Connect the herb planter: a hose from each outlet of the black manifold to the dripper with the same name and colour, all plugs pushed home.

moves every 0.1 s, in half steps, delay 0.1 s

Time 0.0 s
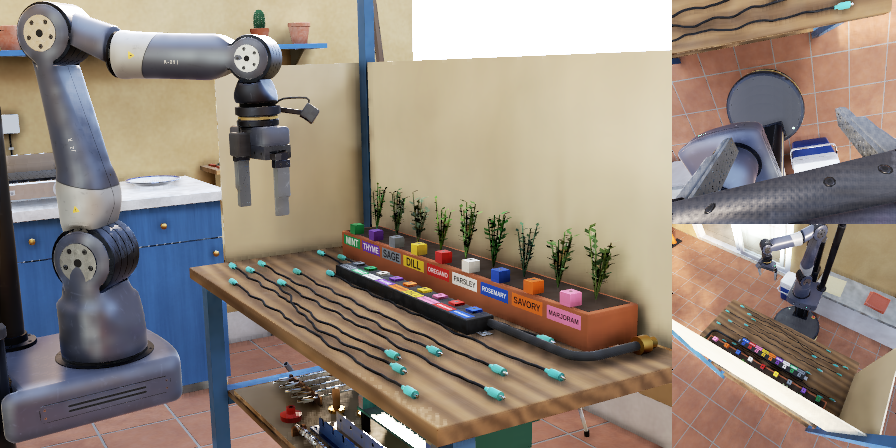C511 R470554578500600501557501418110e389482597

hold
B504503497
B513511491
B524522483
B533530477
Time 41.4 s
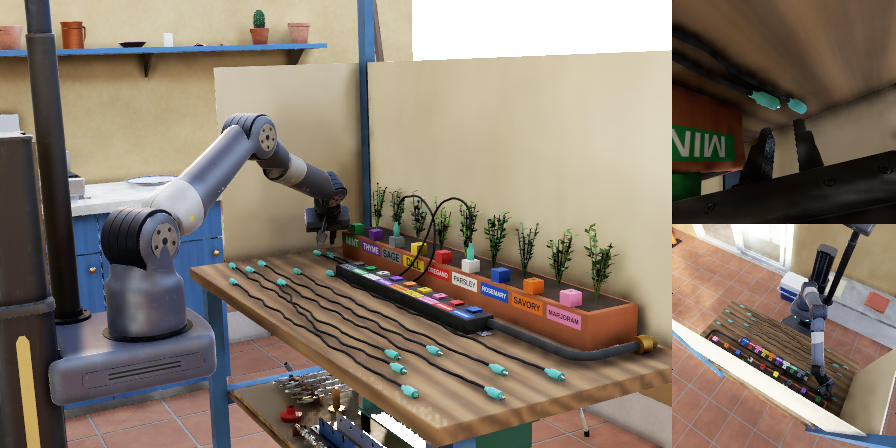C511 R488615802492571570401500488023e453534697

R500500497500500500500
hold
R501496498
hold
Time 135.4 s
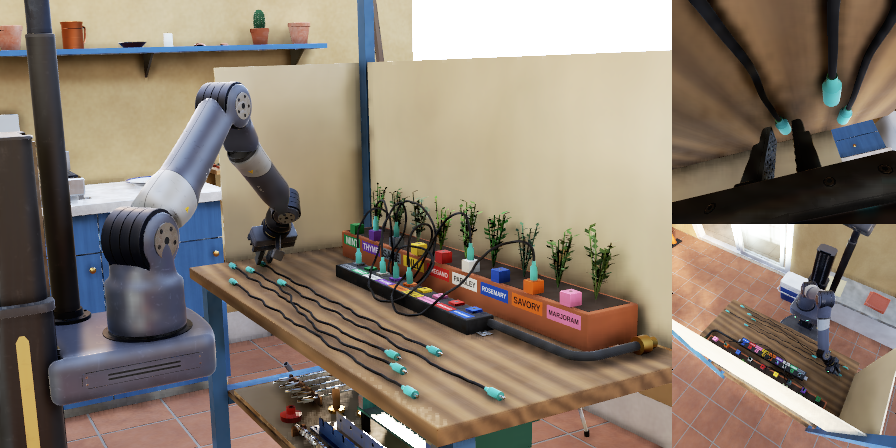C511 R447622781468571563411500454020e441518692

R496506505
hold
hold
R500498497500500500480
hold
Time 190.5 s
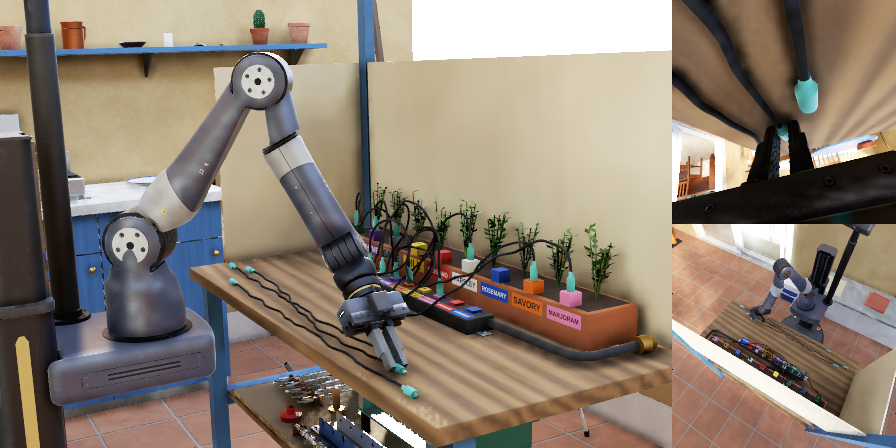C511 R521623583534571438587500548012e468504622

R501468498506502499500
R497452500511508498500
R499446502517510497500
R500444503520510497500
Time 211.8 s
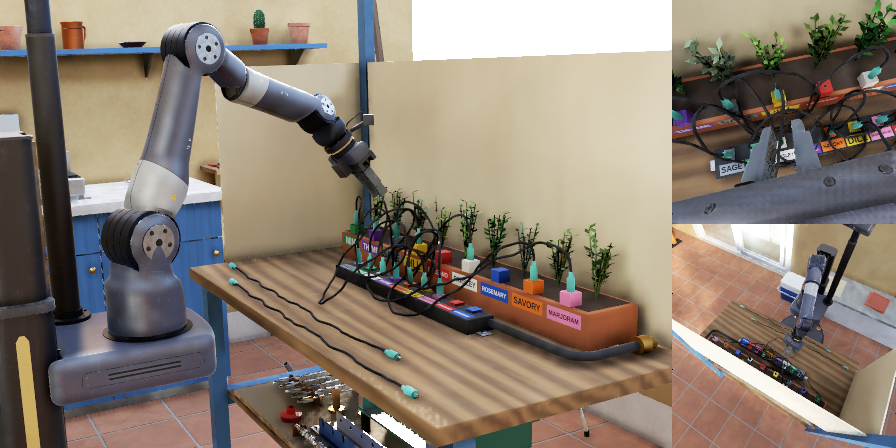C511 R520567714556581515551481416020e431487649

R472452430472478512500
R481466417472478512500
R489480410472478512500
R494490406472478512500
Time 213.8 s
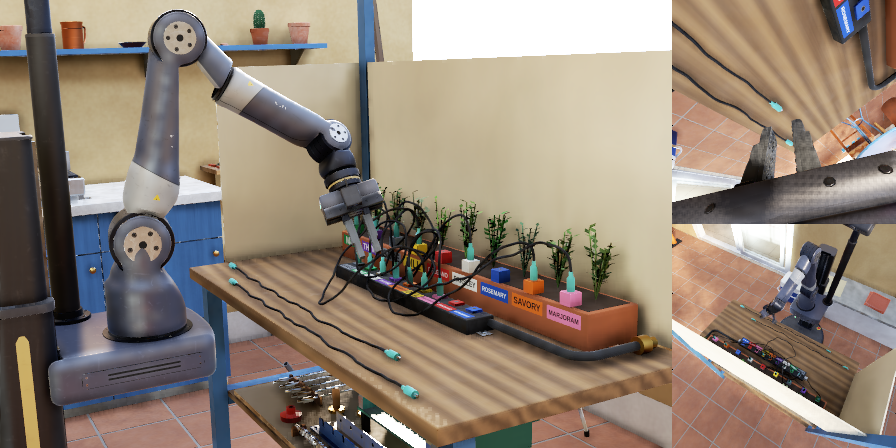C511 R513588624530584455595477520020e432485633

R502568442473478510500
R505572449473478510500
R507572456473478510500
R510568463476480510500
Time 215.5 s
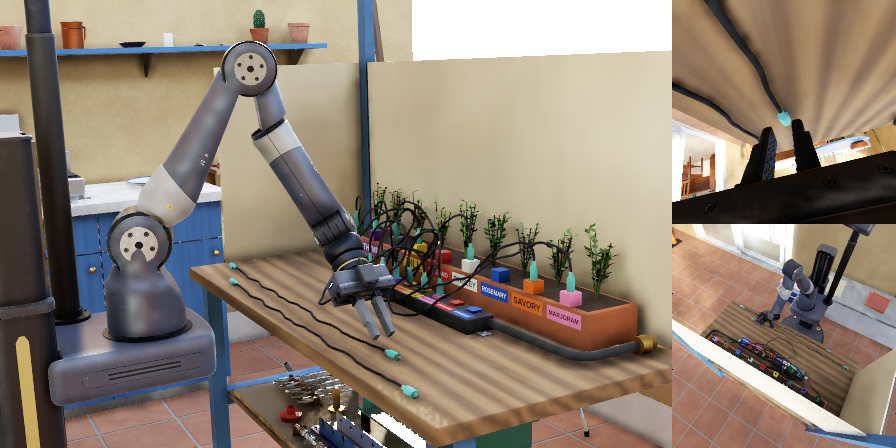C511 R518618604535571438587500549020e463500635

R516528472
R510522480
R505514486
R502506494
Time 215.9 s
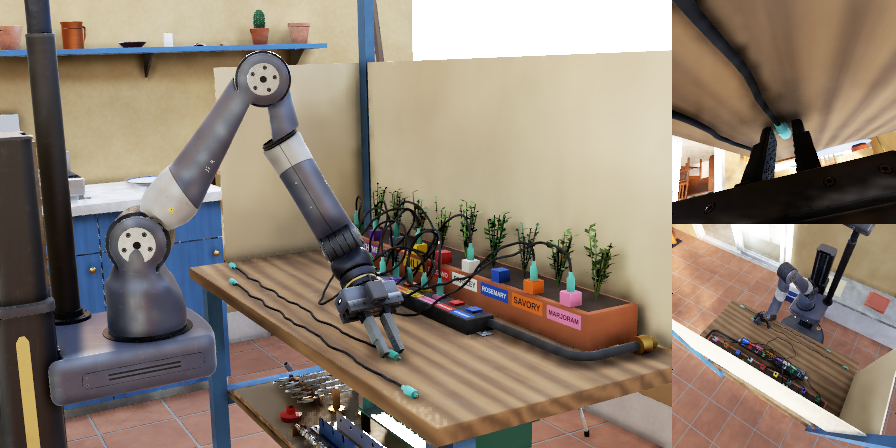C511 R521623600535571438587500549020e468503632

hold
R500502497500500500480
hold
hold
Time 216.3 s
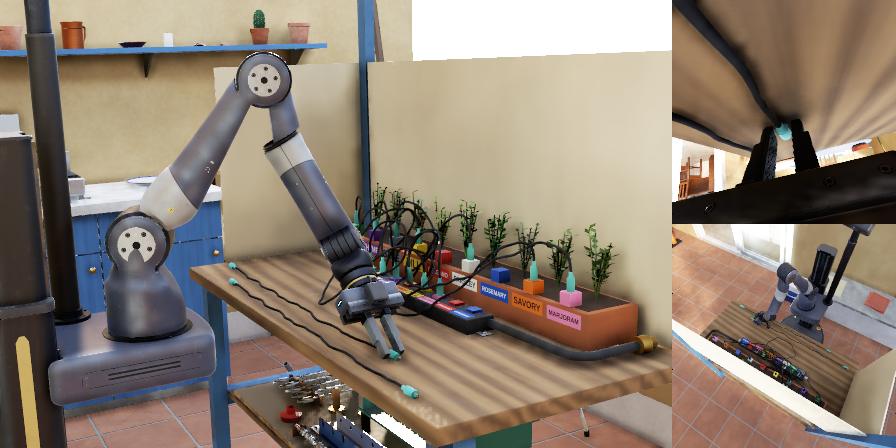C511 R520623600534571438587500549013e468504632

hold
hold
R500490500
R500474500504500498500
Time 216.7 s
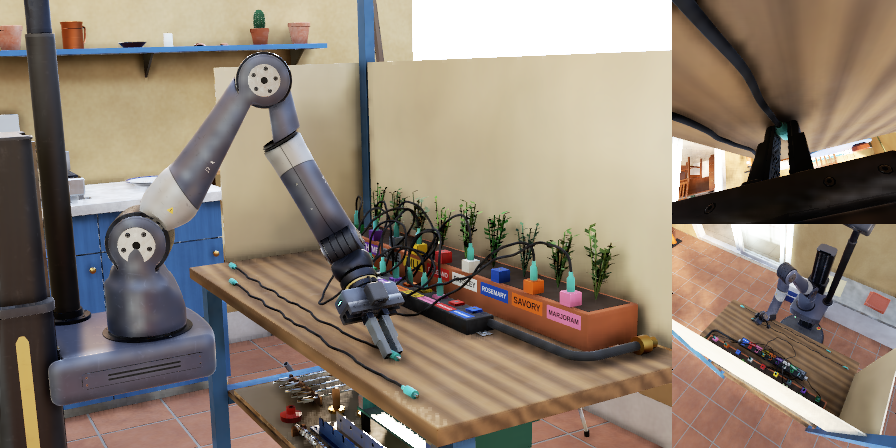C511 R521622599534571438587500549011e467503632

R500456500512506497500
R500446500520512497500
R500440500524518495500
R499438502526520494500
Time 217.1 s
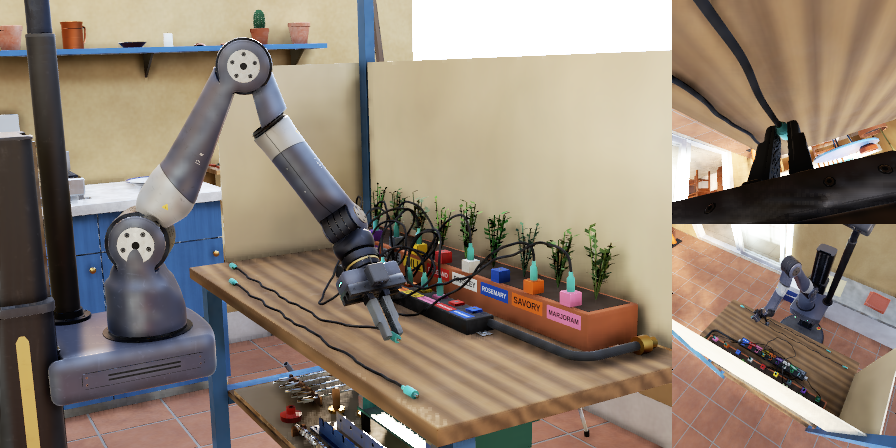C511 R521612600532577445591492541011e456495629

R501436506529518494500
R503436510529518494500
R508438516529520494500
R511440523531522495500
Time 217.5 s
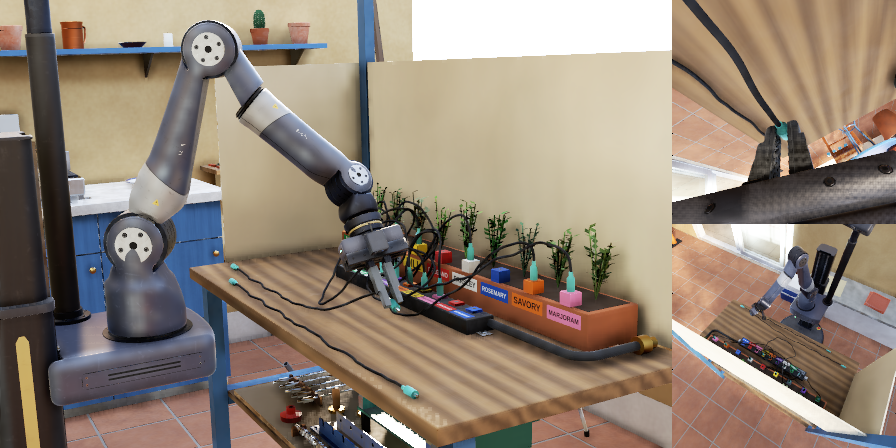C511 R522598602529587459595480524011e444489626

R514444528529520494500
R517448532530520492500
R519452538532520493500
R523454544532520493500
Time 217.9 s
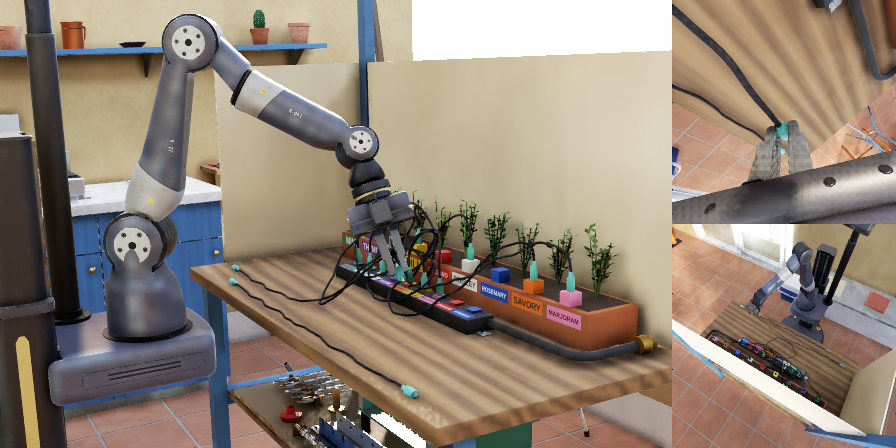C511 R526586609528593476596472503011e438486626

R525460548529520494500
R527468552529520494500
R529476556532520493500
R528484557532520493500
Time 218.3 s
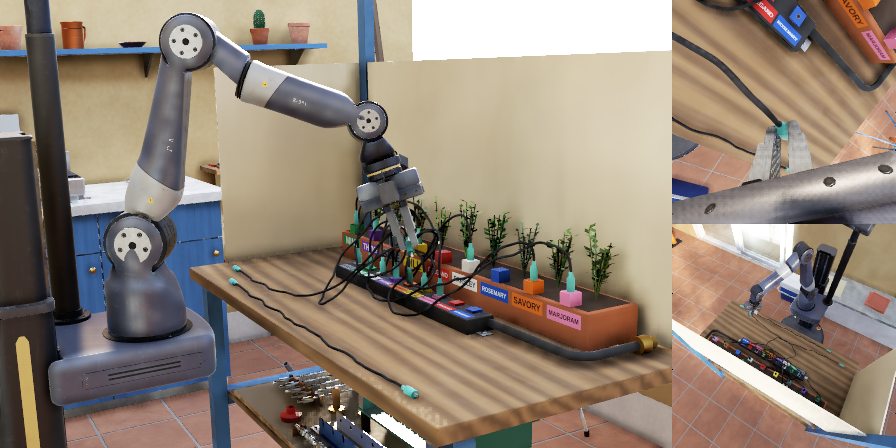C511 R532579621529595493594470482011e438486626

R529490558532520493500
R532498558530520492500
R532508558530520492500
R529516556530520492500
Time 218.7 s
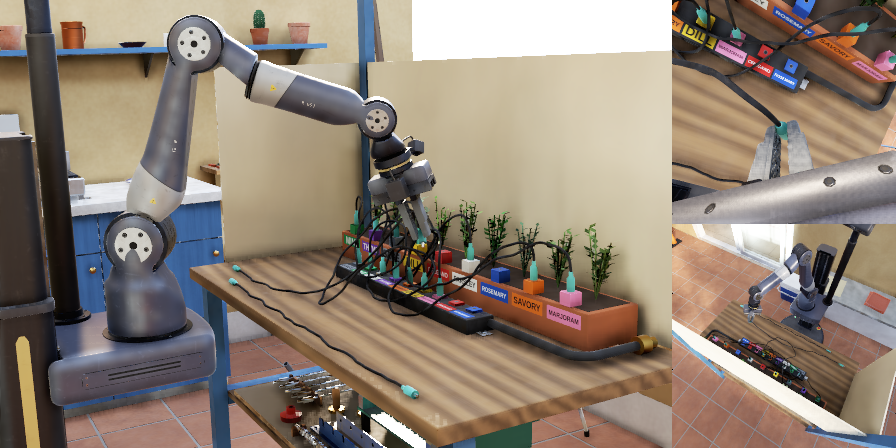C511 R539578634534593510588472461011e442488627

R527528552532520493500
R526536549532520493500
R527542542529520494500
R526546536530520492500
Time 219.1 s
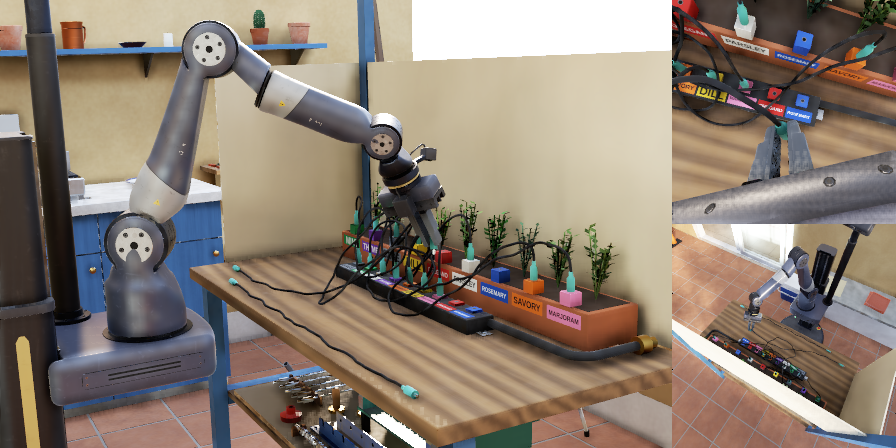C511 R545586645541588525579480442011e448491628

R525548533530518492500
R525548530529518494500
R522546524526518494500
R520542520525516493500
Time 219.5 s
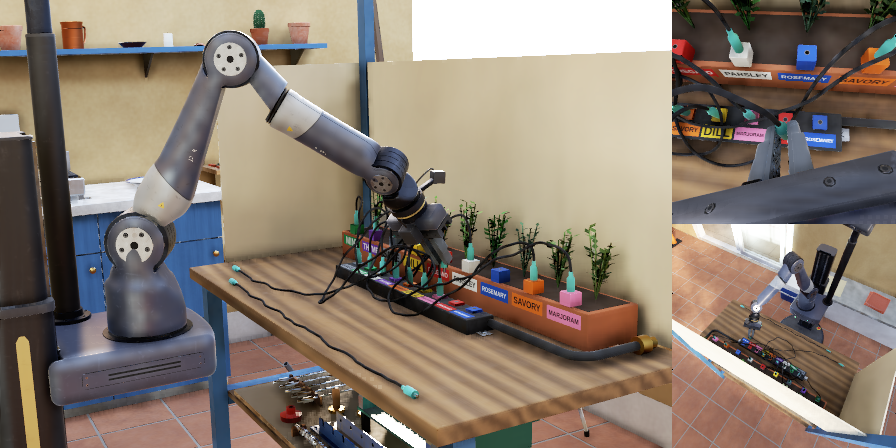C511 R551597651549579536569490428011e457495628

R517536515521514495500
R513530512518512496500
R512524511514508498500
R509520509510506497500
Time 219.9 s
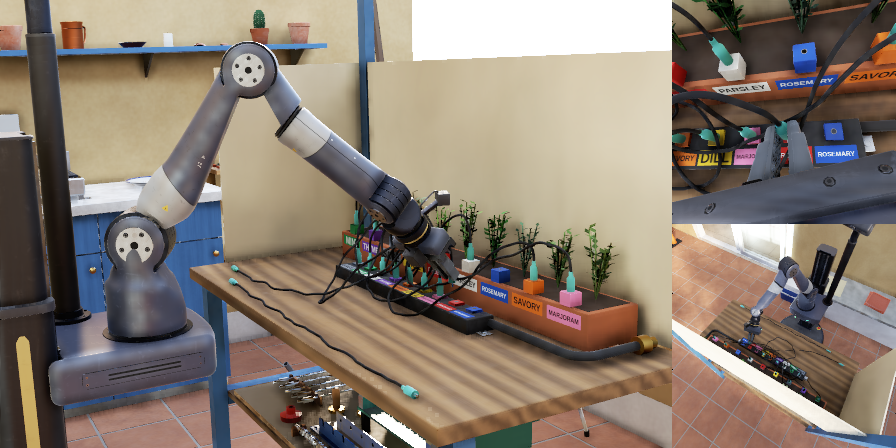C511 R554604654555572542562499421011e463500628

R508514506
R505510504503502500500
hold
hold
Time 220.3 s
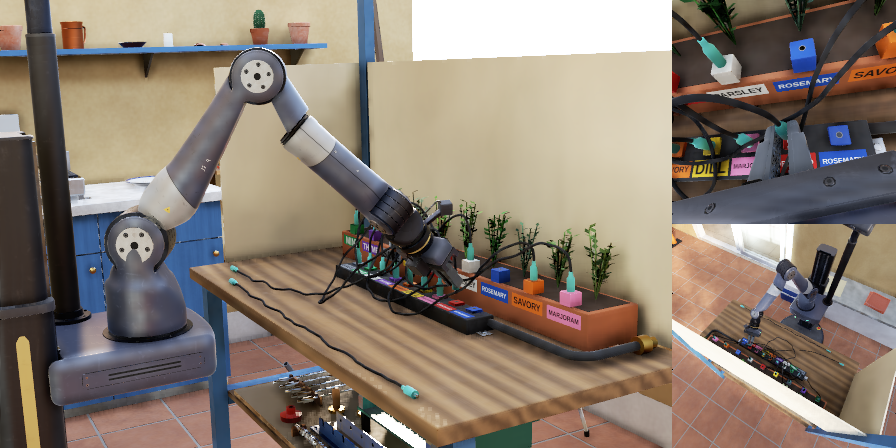C511 R555607655556571543560500420011e466502628

R497498500
hold
hold
R498506499500498497500
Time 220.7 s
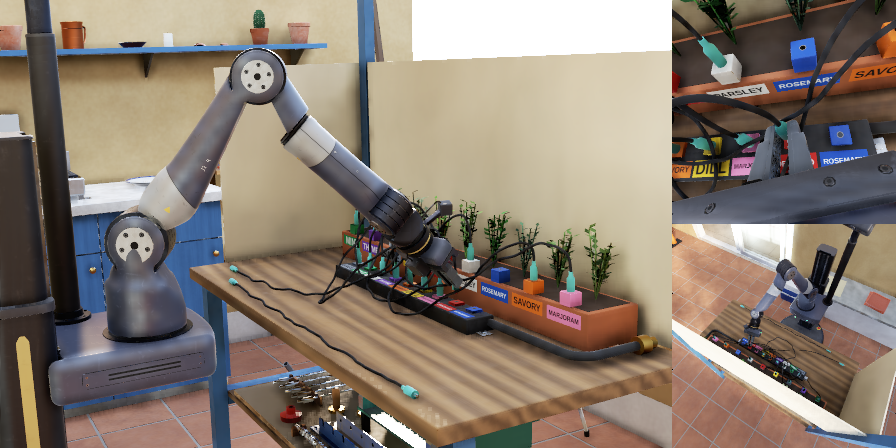C511 R555607656556571543560500420011e466502628

R498514499
R500514497500498497500
R501508496
R499504494
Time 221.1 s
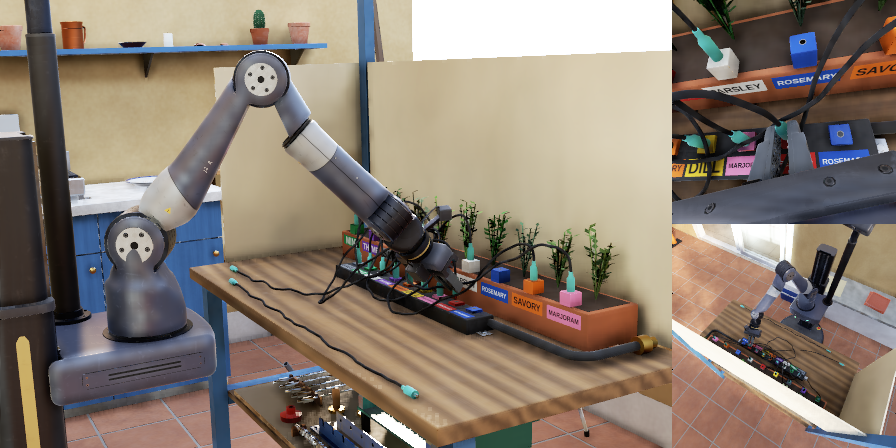C511 R556609655557570543561499421011e468503628

R499500494
R501500496
R500500497
R498504499
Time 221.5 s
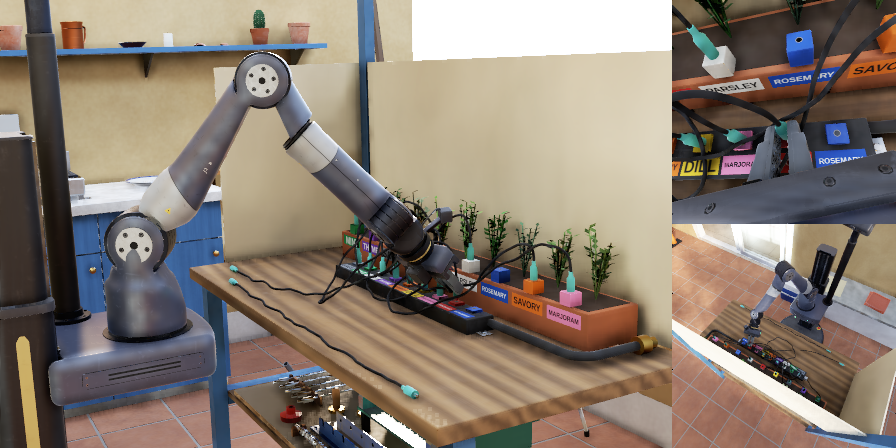C511 R556610654557570543561499421011e468504628

R498510499
R498516499
R498522499498500503500
R498532499495500506500
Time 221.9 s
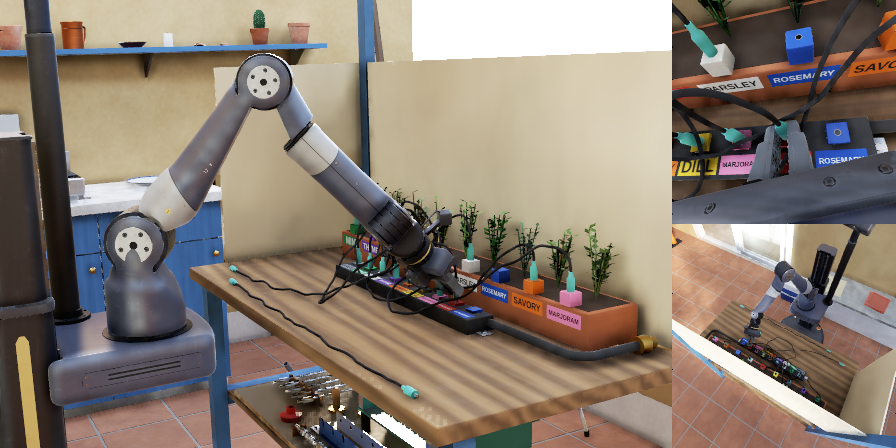C511 R556611655557569544562499421011e469505628

R498538496494502508500
R498538496494502508500
R498540496
hold
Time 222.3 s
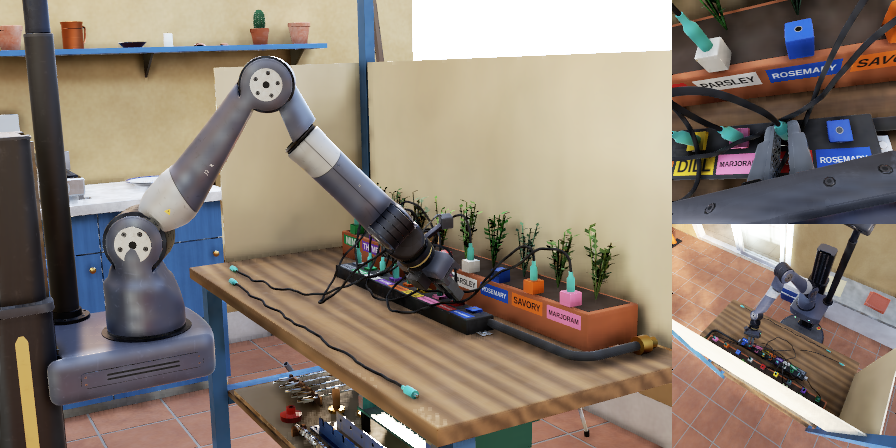C511 R556613655557570544561499421011e470506628

hold
R497528498494500505500
R497516498495500504500
R497506498497500500500
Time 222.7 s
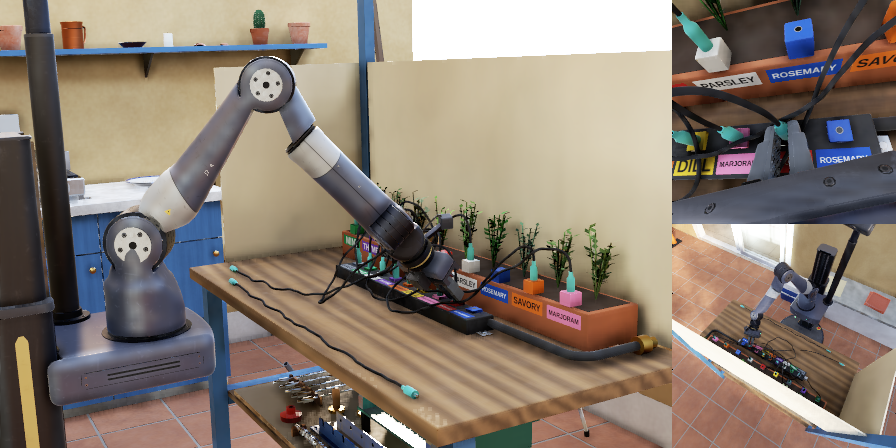C511 R556613655556570544562500421011e470505628

R498500496
R500498497
R500498497500502500500
hold
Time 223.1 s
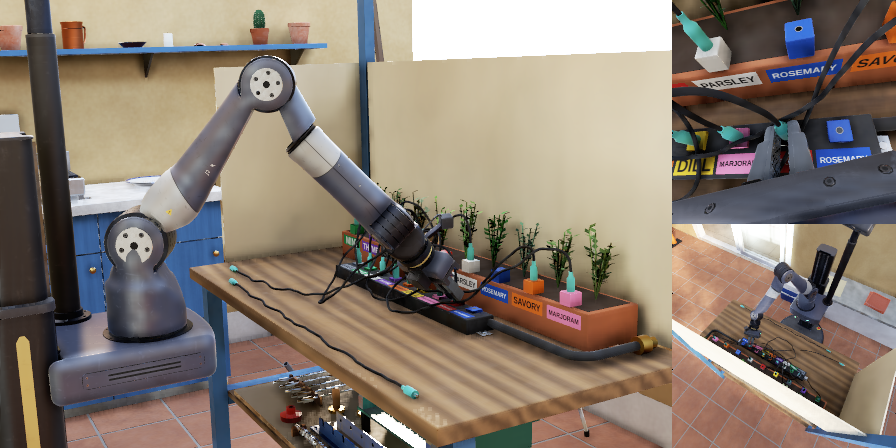C511 R556613655557570544561500421011e470505628

hold
R500498497498500499510
R500498497498500499509
hold
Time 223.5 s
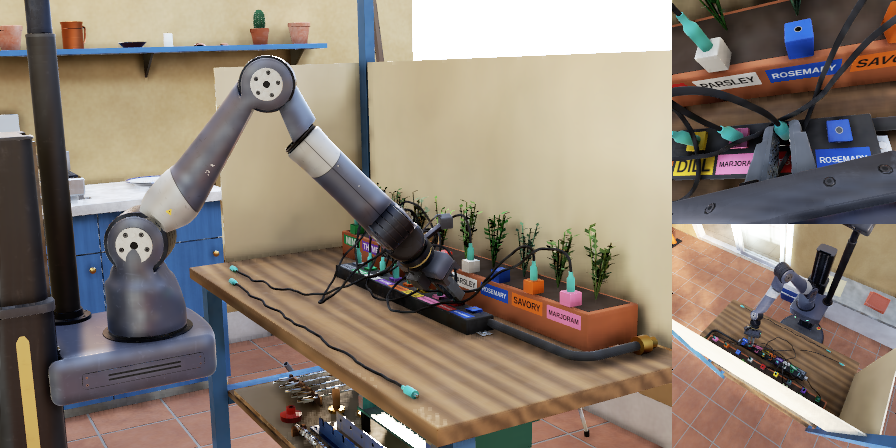C511 R556613654557570543561499421020e470505628

R498498499
R497496498
R492488494
R484476488502500501500
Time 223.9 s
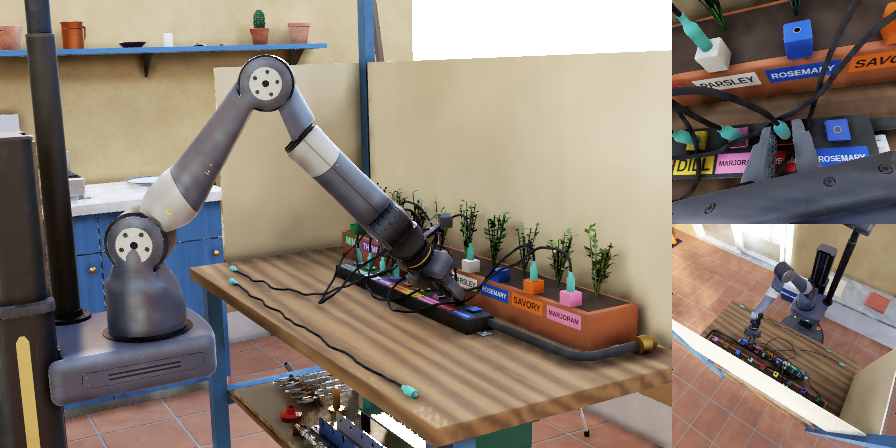C511 R555612654557570543561499421020e469504627

R471462482506502505500
R462446475512506511500
R448432477518510516500
R439426485524510522500
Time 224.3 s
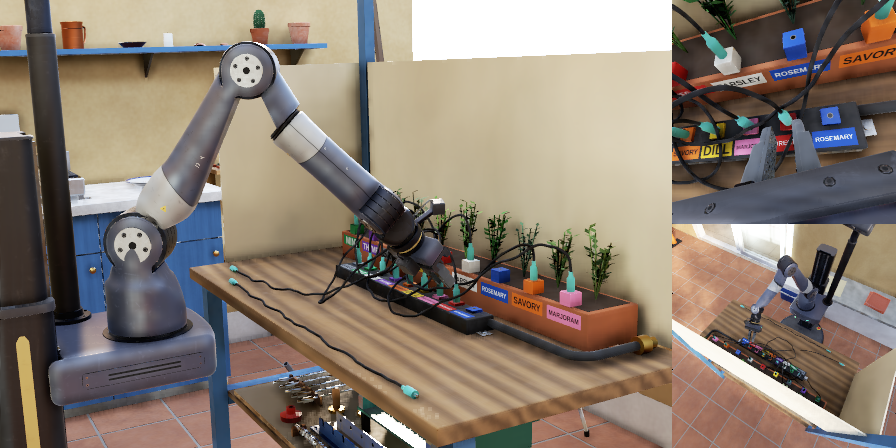C511 R547600649554570547557510419020e458496624

R433430508524510525500
R430438531524512525500
R431448551523512526500
R430456563522512528500
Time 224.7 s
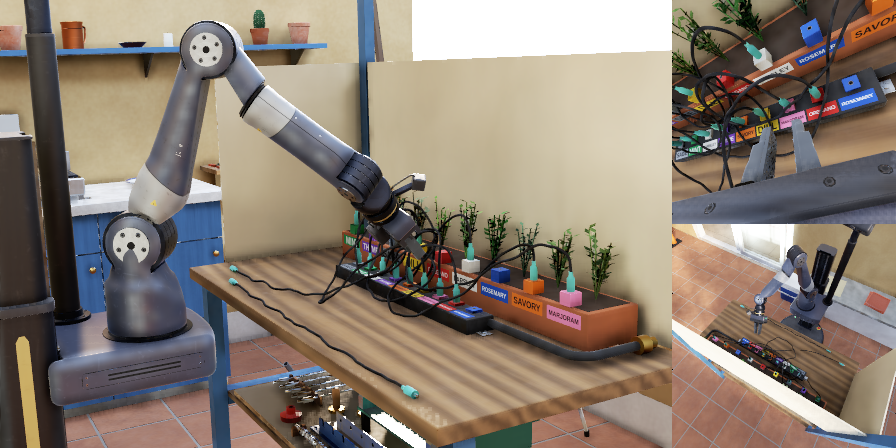C511 R532586655545570555546535418020e443488625

R431464568520512530500
R430470573520512530500
R433478572520512530500
R430480576519512531500
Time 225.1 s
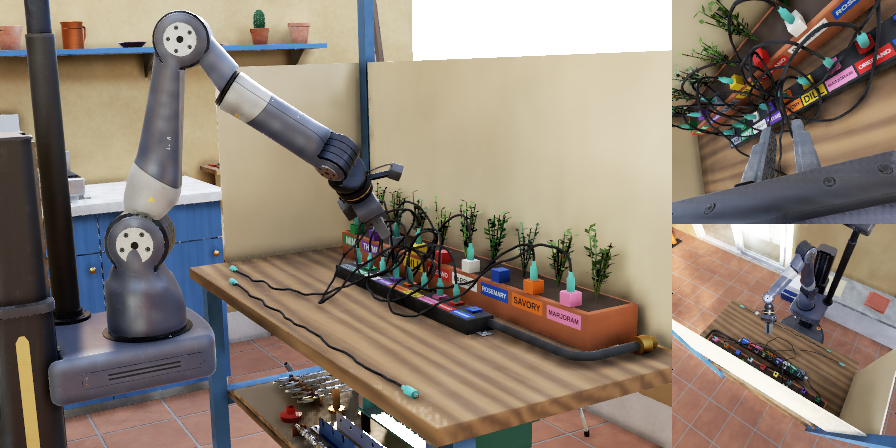C511 R517580670535571562528555421020e431485628

R430484576517512532500
R430488576515512533500
R432492574514512532500
R430494576513512534500
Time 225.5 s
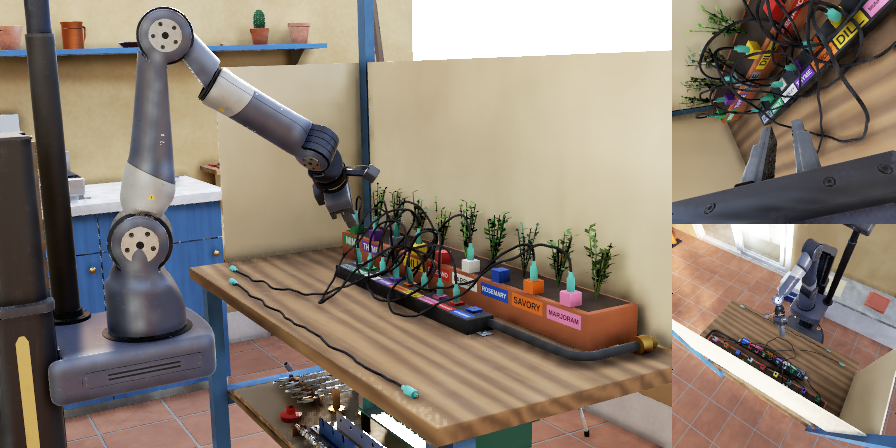C511 R501577687523571567505568427020e424483631

R429498574510512534500
R430500576510512534500
R432504574508512533500
R430506576507512535500
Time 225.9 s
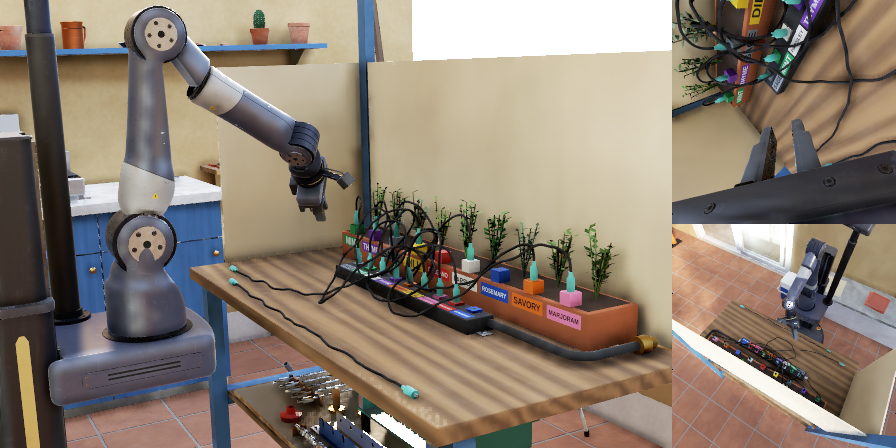C511 R486577704511571569480570432020e420483633

R430508576506512536500
R429512574503512537500
R433514572501512536500
R433516572501512536500
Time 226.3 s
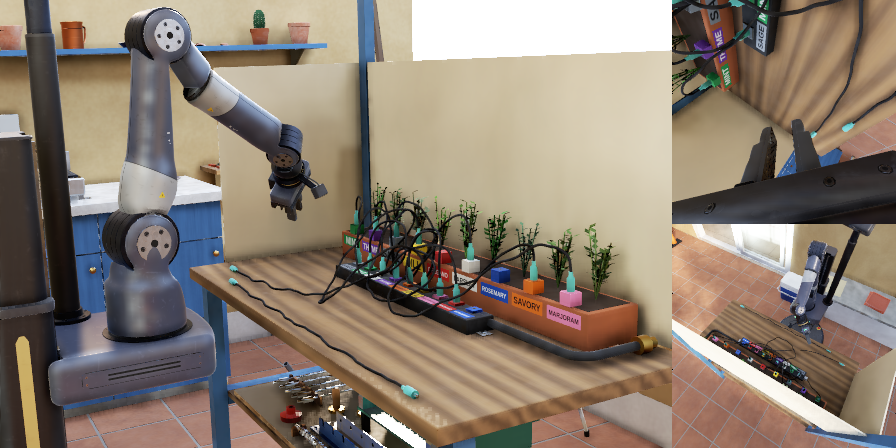C511 R470580720499571570456563436020e422483637

R433522572500512534500
R436524572497514535500
R436530572497514535500
R437536570495512534500
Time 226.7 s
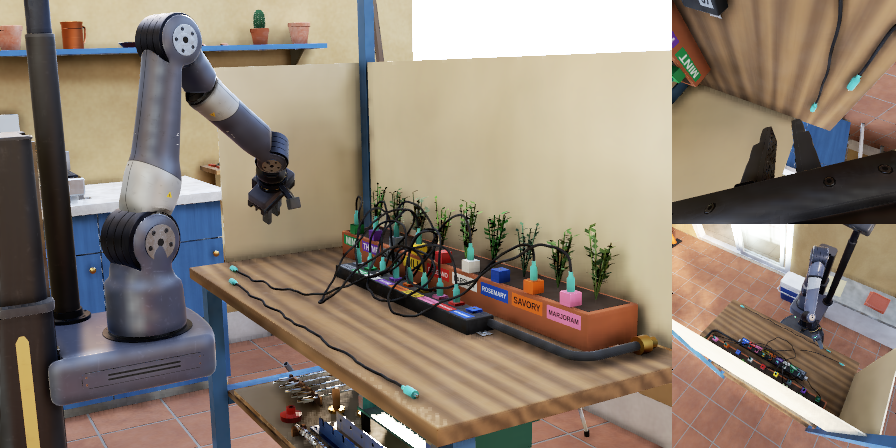C511 R455586736487571569434546440020e425486648

R440542565493512534500
R444550563491512536500
R448560561490512535500
R455566556489512532500
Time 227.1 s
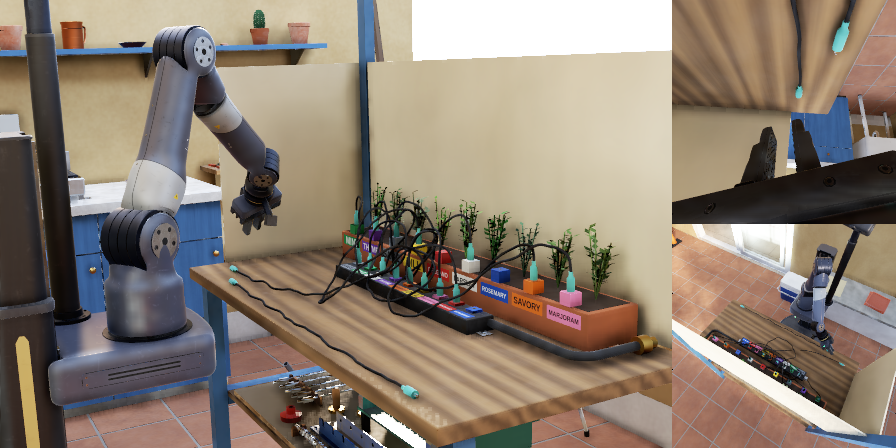C511 R442597751475571566420523444020e430492663

R462568546489512529500
R471566536490510525500
R484550523493506517500
R491534513497504510500
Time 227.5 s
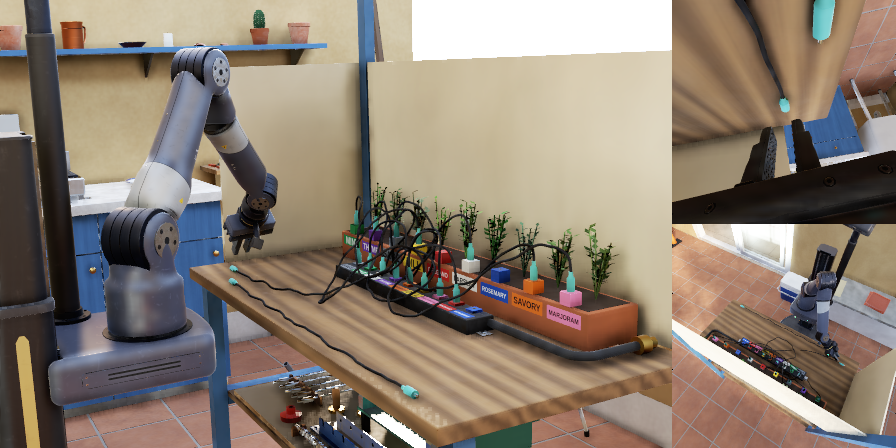C511 R436611760466571562414503449020e434501677

R495520506498504506500
R498512503
hold
R500500497
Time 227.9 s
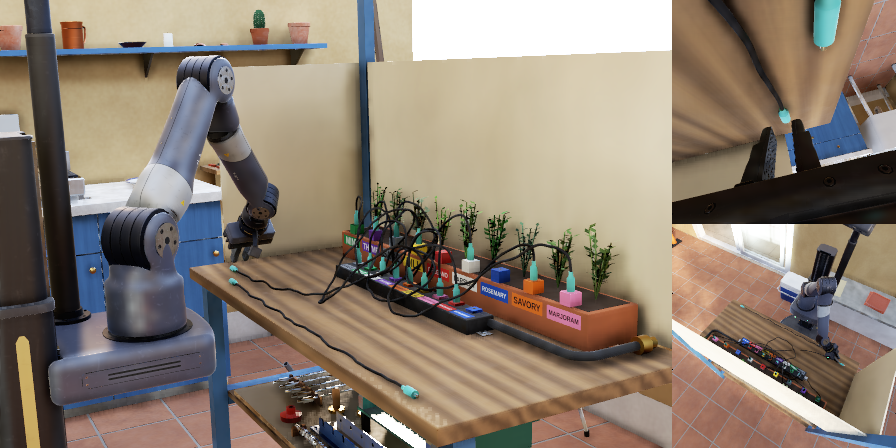C511 R435615761465571562413500451020e434504680

hold
hold
R491512513500504500500
R480524528500508500500
R478530531500508500500
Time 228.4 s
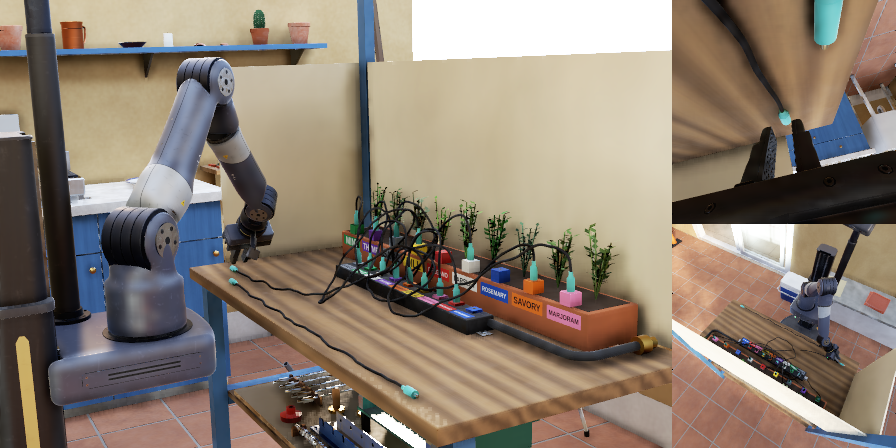C511 R433618764467571562412500453020e433506683

R484526528500506500500
R492520519
R493514510
hold
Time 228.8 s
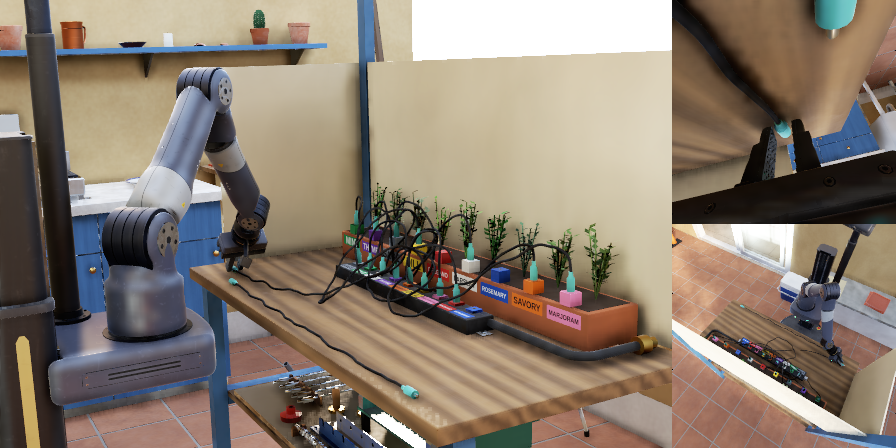C511 R430623769469571563410500456020e432510688

R500500500
hold
R501500498502500501480
hold
R500498497
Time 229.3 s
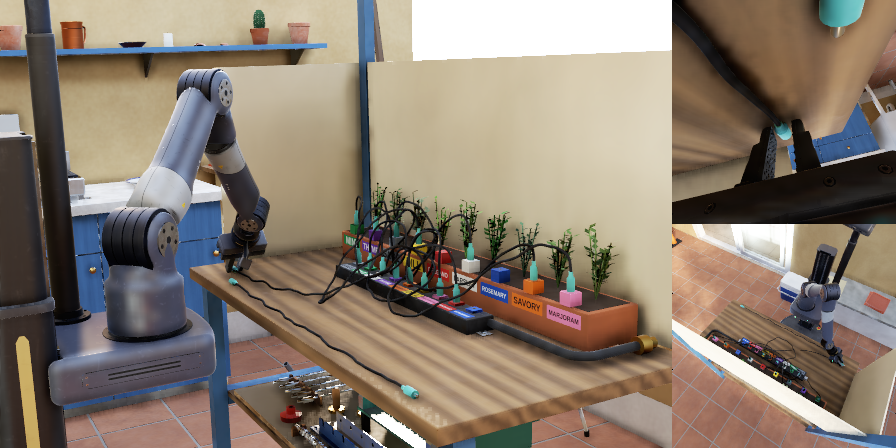C511 R430623769468570564410500456014e433510689

hold
R500490497
R500478497500500497500
R500460497499498494500
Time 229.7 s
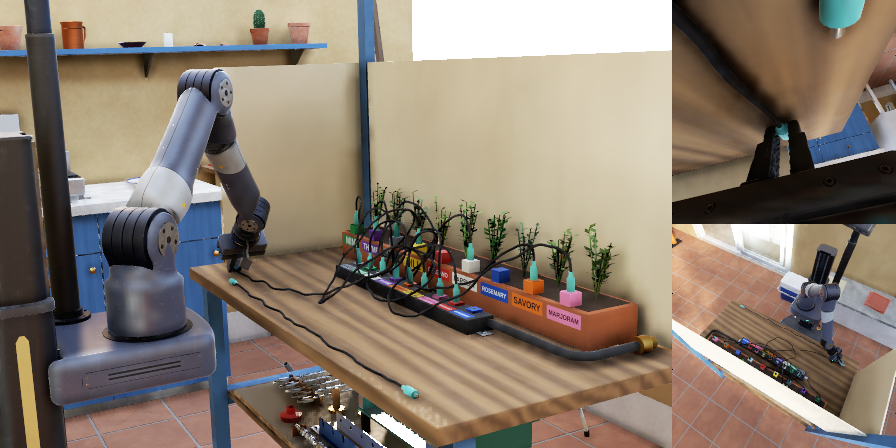C511 R430622769469571563410500456012e432509687

R501444498500492490500
R505430496499488484500
R507422493497488480500
R521418485495486479500
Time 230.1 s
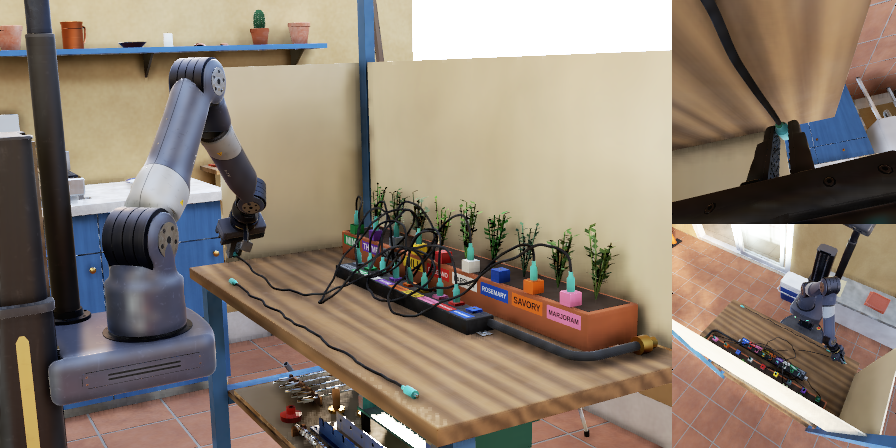C511 R431609769471574561414508450012e428500679

R538416475495484476500
R555422466494482474500
R566428457494482471500
R574436452492484470500
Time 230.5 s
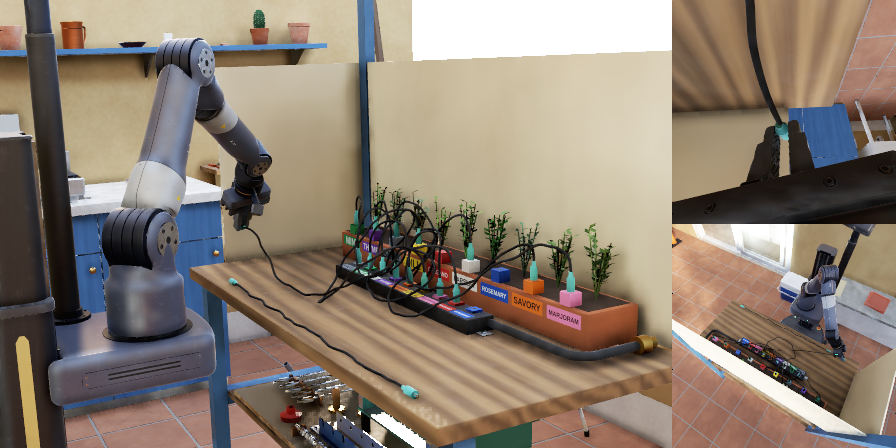C511 R440591763479581555423521439012e426493666

R578444450491484471500
R585450448491482471500
R589454446490482470500
R590460444490484470500
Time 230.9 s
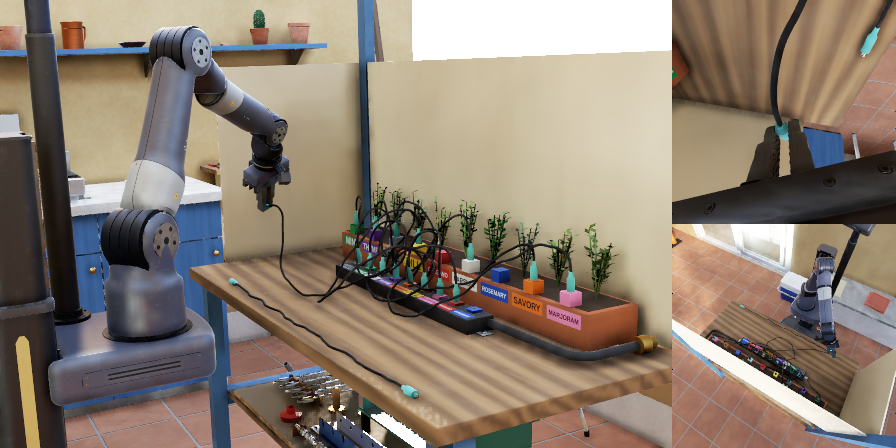C511 R458580752491587548438533428012e427489657

R590464444490486470500
R592468441488484469500
R595472440486484468500
R595476440486486468500
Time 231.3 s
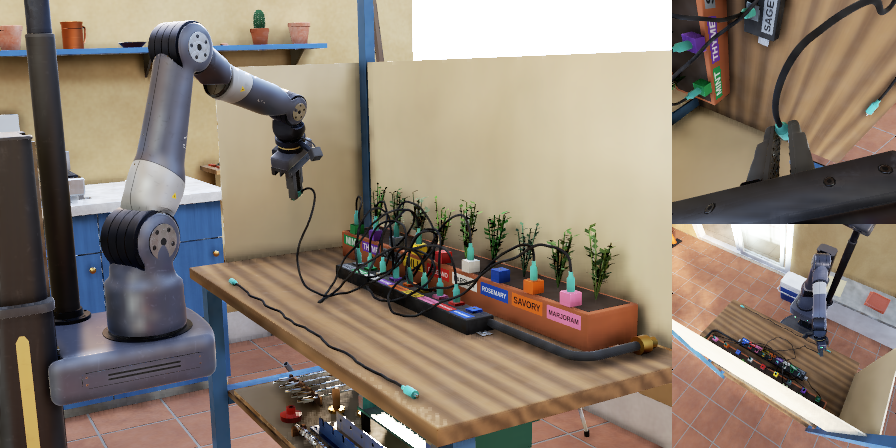C511 R478572740506591540456538419012e428488652

R595480440486486468500
R595484440485486469500
R597488442485486469500
R595494440483488468500
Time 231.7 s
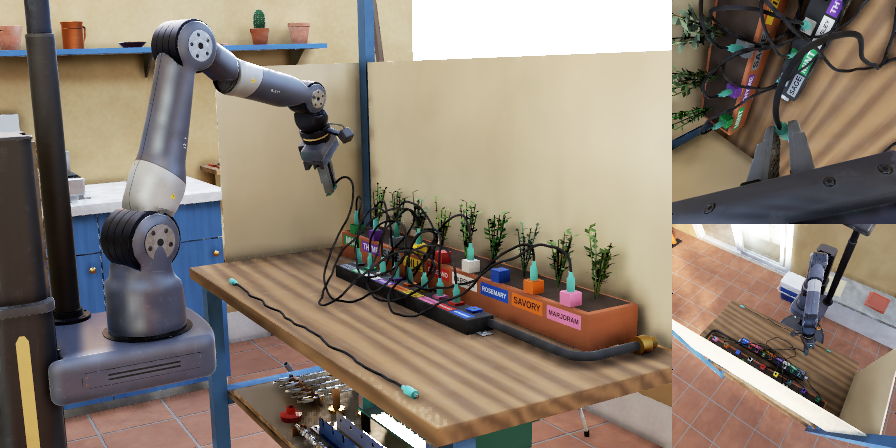C511 R500568728523592532474538411012e431488650

R596498439482488470500
R597504442482488470500
R595512443481488469500
R594520445481488469500
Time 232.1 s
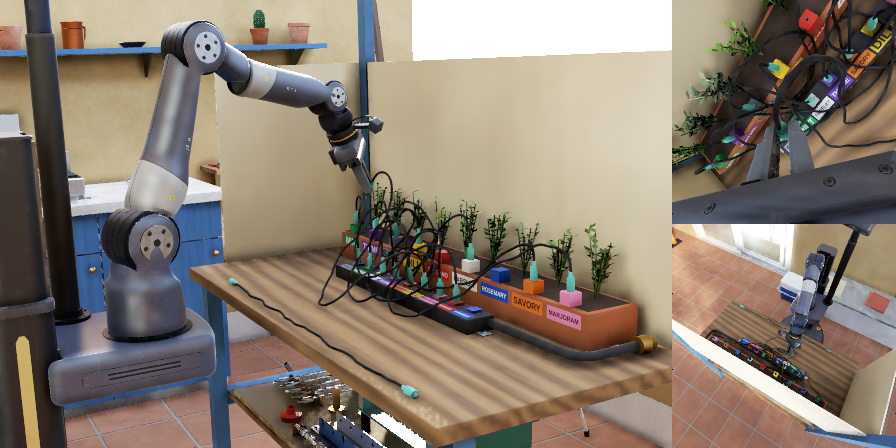C511 R521569715541588524491530405012e437489649

R592532451480488470500
R589546459480488470500
R585558468480490470500
R572562478482490474500
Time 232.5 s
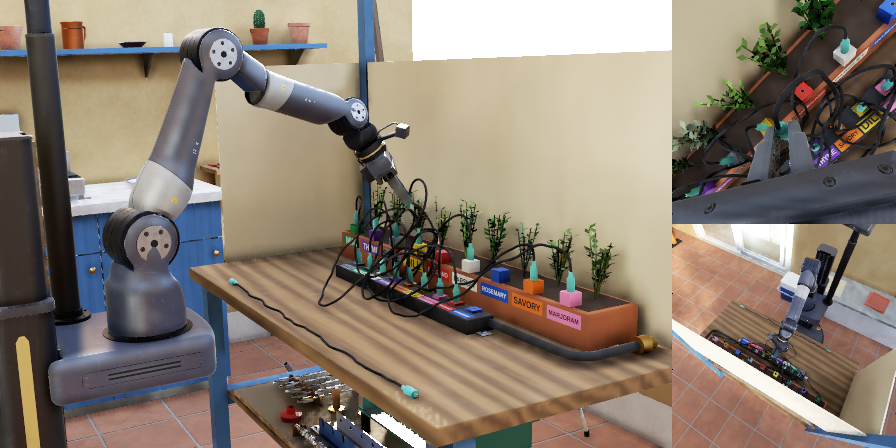C511 R542577705558580515505515401012e447494653

R554558490484492478500
R537550497487494483500
R524538500493496490500
R514526501495498494500
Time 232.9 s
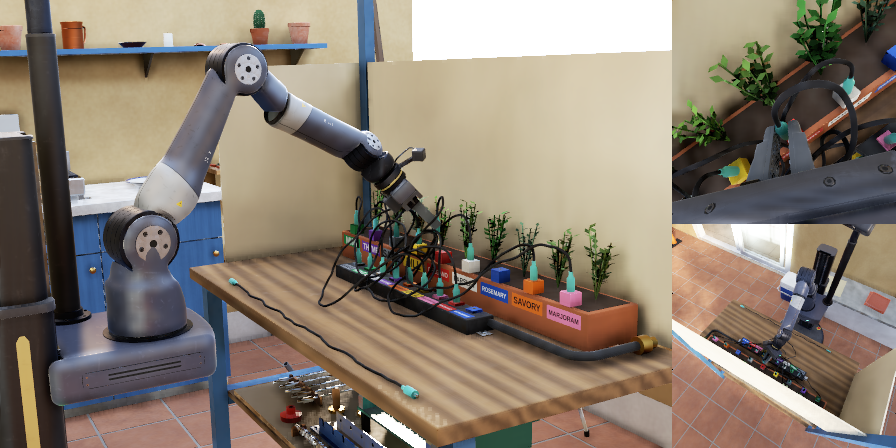C511 R553589703569572510512502401012e455501657

R507516500
R503508500
hold
hold
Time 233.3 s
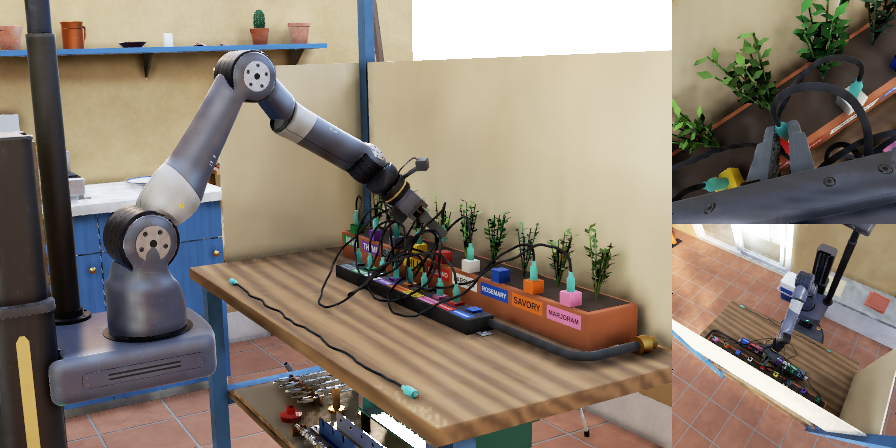C511 R555592703570571509512500401012e456502659

hold
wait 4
R498508499501500498500
R497516500502500497500
R498518499
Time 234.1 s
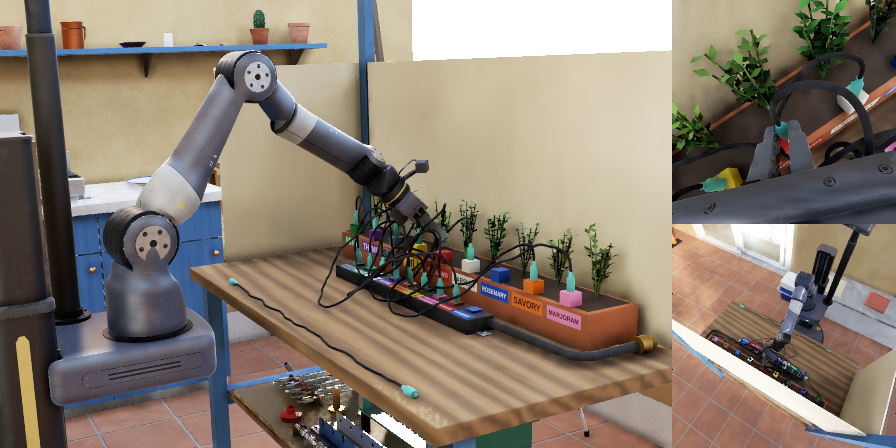C511 R555594703571570509512501401012e457503659

R498514499
R500516497499500502500
R498524499499500504500
R497534498500500507500
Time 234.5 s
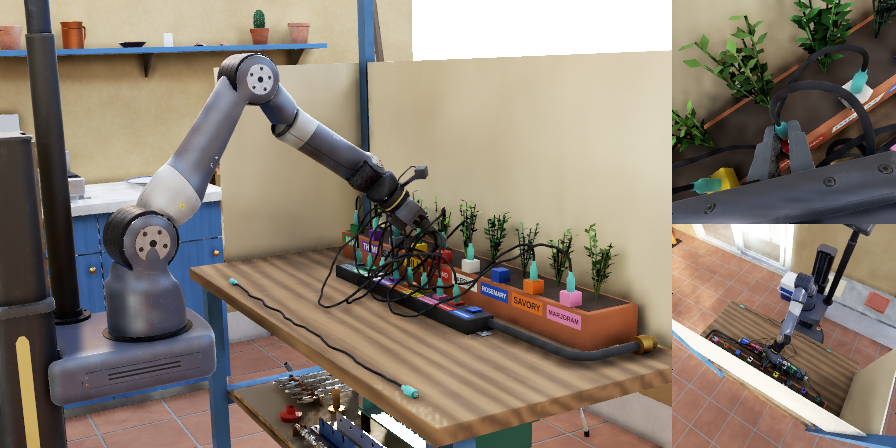C511 R555597703571570509512501401012e458504660

R496540499499500509500
R496546499497500510500
R496548499499500512500
R496546499
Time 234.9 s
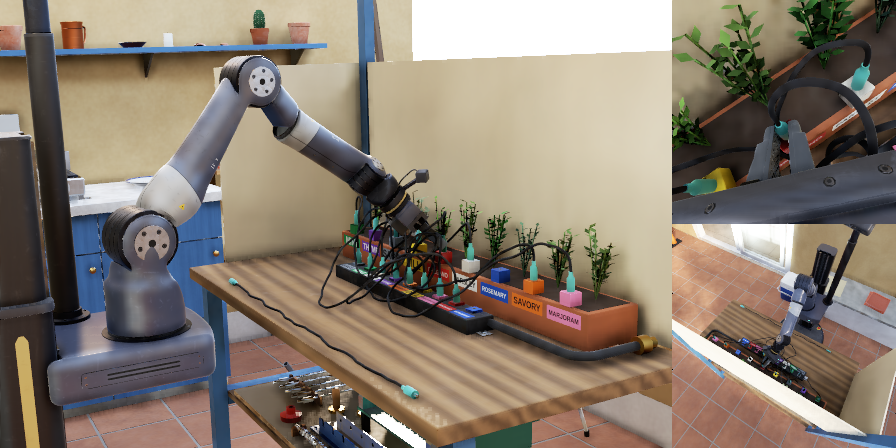C511 R555598703570570509512501401012e459505660

R496542499
R496528499498500506500
R497512498499500504500
R497502498499500502500
